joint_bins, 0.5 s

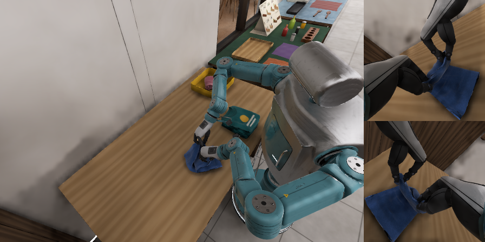R joints 89 46 -94 124 44 -55 64, 475 -81 901, 2 15 -99, 87 48 9, 0, tips 16 36 125, 24 52 126, 3 50 125. L joints 103 24 -111 122 37 -67 102, 461 9 899, 6 -13 -99, -96 26 -9, 2, tips 15 -32 125, 17 -50 125, 4 -49 125. Torso joints 264. Base. Camera 548 473 1719, 3 -66 -75, -100 4 -7

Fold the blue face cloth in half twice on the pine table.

104 140 129 146 76 133 150 0 128 128 128 128 128 128 128 128 128 113 124 115 146 79 104 156 0 128 128 128 128 128 128 128 128 128 128 128 128 128
